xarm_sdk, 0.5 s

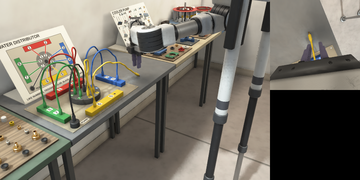R 646 125 88, 1 -4 -100, -99 10 -2, 26. Base. Camera -303 1047 641, 64 -61 -47, -70 -72 -2
arm.set_servo_cartesian([645.8, 125.3, 87.8, -179.0, -2.0, -95.7])
arm.set_gripper_position(203)
base.move(0.0, 0.0, 0.0)

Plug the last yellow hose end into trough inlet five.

arm.set_servo_cartesian([662.9, 108.7, 79.3, -179.7, -6.6, -89.7])
base.move(0.1, 0.0, 0.0)
